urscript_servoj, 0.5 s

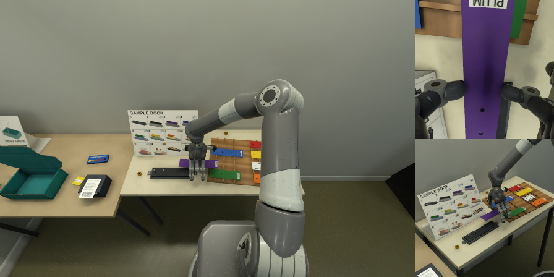R joints 12 56 46 106 139 -54 81, 531 213 74, -4 0 -100, -100 4 4, 46, tips 0 -37 160, 30 94 176, 0 32 160, -30 98 175. Torso joints 885. Base. Camera 18 157 901, 65 0 -76, 1 -100 0
servoj([0.2076, 0.9801, 0.8055, 1.8530, 2.4268, -0.9383, 1.4175])
rq_move(178)
set_thumb([0.000, -0.037, 0.160])
set_index([0.030, 0.094, 0.176])
set_middle([0.000, 0.032, 0.160])
set_ring([-0.030, 0.098, 0.175])
set_torso([0.885])
set_base([0.000, 0.000, 0.0000])

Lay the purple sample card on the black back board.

servoj([-0.0561, 1.0334, 0.7836, 1.7274, 2.4378, -0.9649, 1.5606])
rq_move(203)
set_thumb([0.000, -0.032, 0.158])
set_index([0.030, 0.095, 0.176])
set_middle([0.000, 0.023, 0.157])
set_ring([-0.030, 0.094, 0.176])
